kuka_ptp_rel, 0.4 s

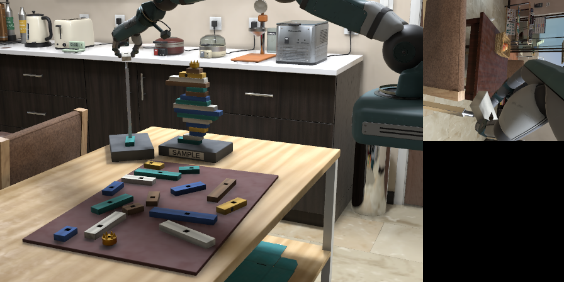R joints 2 57 44 26 -54, 884 -46 316, 39 -50 -77, 79 62 0, 12, tips 15 28 124, 15 65 125, 6 45 63. Torso joints 688. Base. Camera -113 1376 526, 43 -86 -27, -90 -44 -1

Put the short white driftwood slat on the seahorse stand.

PTP_REL {A1 0.18, A2 2.94, A3 -4.95, A4 3.84, A5 2.62}
GRIP(0.0)
